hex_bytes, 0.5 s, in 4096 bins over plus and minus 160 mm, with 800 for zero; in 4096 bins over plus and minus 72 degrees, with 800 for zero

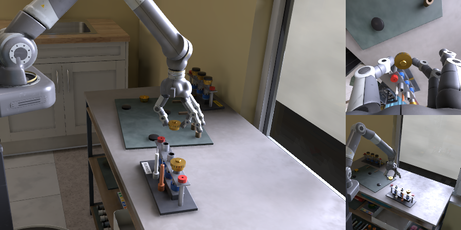R 44 617 1287, 3 100 0, 98 -3 -20, 43, tips 0 -35 176, 30 99 175, 0 31 178, -30 98 175. Base. Camera 759, 3 42 91, 100 -6 0

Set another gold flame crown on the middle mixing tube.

23F8E46747F680B71CD148008008008007E580A8008008008007DF80C800800800
